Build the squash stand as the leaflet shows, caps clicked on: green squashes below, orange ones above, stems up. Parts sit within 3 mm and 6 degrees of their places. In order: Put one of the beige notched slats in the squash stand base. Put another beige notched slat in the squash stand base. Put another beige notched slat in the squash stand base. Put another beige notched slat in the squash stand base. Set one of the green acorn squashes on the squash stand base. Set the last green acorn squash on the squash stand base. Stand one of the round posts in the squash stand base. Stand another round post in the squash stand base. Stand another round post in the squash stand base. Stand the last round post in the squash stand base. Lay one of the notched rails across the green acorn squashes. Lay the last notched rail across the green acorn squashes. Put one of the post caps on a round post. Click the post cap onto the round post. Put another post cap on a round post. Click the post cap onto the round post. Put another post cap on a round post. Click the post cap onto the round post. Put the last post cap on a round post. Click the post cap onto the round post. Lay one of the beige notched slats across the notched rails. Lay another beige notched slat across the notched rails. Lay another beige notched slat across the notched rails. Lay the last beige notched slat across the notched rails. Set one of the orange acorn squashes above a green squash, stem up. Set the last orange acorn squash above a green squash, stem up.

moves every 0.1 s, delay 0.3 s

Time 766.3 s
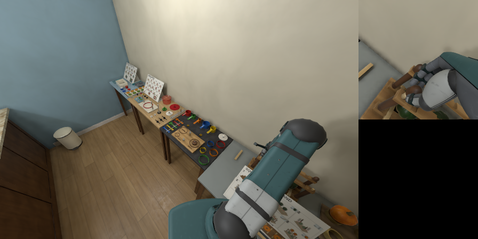C543 R653695364500600500576500566017t515530624i524560625m506563626e593572308

R500502501499499500500
R499504501497497500500
R498505501497496500500
R499506501497497499500
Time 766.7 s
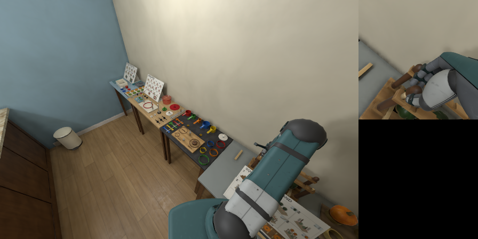C543 R653695364500600500576500566017t515530625i524560625m506563626e593572308

R500505501499498500500
R500505500
R499505500500500500500
R500505500
